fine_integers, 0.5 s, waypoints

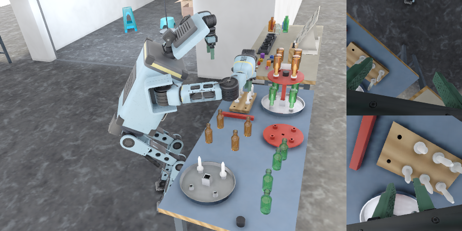R 582 -80 134, 0 0 -100, -15 99 0, 32. L 408 142 292, 0 0 -100, 0 100 0, 110. Base. Camera 69 -1599 995, 3 84 -54, 99 -10 -11
58250,-7958,13368,-2439,31295,-64,3250,40820,14225,29217,13,-31411,-1,11000,0,0,0

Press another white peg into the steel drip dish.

58952,-7132,12820,-2678,31190,-40,3250,40819,14213,29219,13,-31412,10,11000,0,-2,1
